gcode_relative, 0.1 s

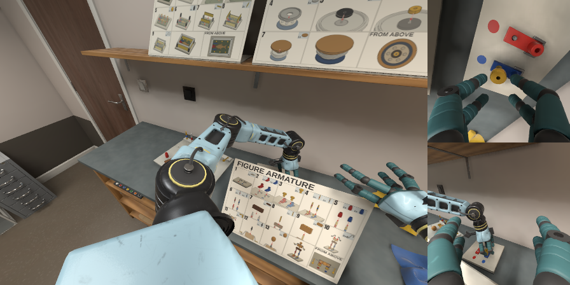R 566 206 337, 26 96 -8, 97 -26 0, 112, tips 19 -66 131, 19 66 131, -19 66 131, -19 -66 131. L 566 412 78, 19 -7 -98, 24 97 -2, 34, tips 18 25 131, 19 -25 131, -19 -25 131, -19 24 131. Base. Head 72 38. Camera 81 85 653, 23 75 -62, 95 -30 0

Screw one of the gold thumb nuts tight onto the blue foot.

T2 G91 G1 X-1.1 Y3.3 Z-0.9 A0.2 B0.0 C12.3 S33.9
